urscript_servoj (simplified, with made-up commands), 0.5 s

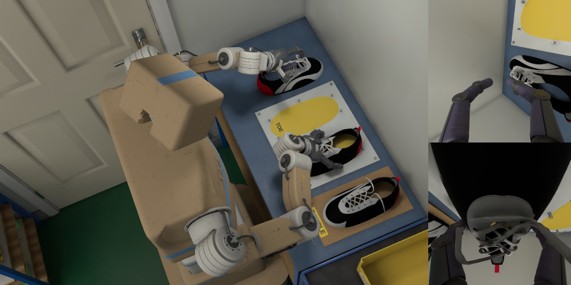R joints 47 0 -81 74 -17 -74 8, 482 -1 33, 67 0 -74, 0 100 0, 115, tips 0 -66 146, 0 65 147. L joints 17 26 -22 122 -19 -87 55, 492 282 176, 74 14 -65, -65 -8 -76, 24, tips 0 20 146, 0 -20 146. Torso joints 549. Base. Camera 51 -580 1660, 5 43 -90, 92 -37 -12
right: servoj([0.8264, -0.0026, -1.4193, 1.2925, -0.2932, -1.2907, 0.1341])
right: rq_move(23)
right: set_thumb([0.000, -0.066, 0.146])
right: set_index([0.000, 0.065, 0.147])
left: servoj([0.3051, 0.4458, -0.3816, 2.1284, -0.3237, -1.5129, 0.9554])
left: rq_move(207)
left: set_thumb([0.000, 0.020, 0.146])
left: set_index([0.000, -0.020, 0.146])
set_torso([0.549])
set_base([0.000, 0.000, 0.0000])

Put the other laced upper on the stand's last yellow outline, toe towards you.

right: servoj([0.7889, 0.0236, -1.3223, 1.4586, -0.3599, -1.4322, 0.1114])
right: set_index([0.000, 0.066, 0.146])
left: servoj([0.3055, 0.4480, -0.3838, 2.1291, -0.3235, -1.5122, 0.9582])
left: rq_move(206)
set_base([0.000, 0.000, -0.0001])
